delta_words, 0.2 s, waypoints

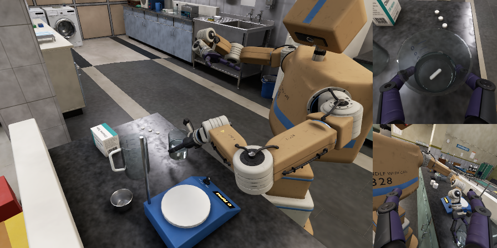R 160 320 933, 36 7 -93, -90 -23 -37, 126, tips 0 -74 146, 0 74 147. L -26 608 757, -53 68 50, 69 0 73, 76, tips 0 47 146, 0 -45 147. Camera 659, 1 55 84, 100 -1 0

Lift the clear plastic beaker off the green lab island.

R near 1 L left 1 up 1 near 1 close 15t500466494i500545487
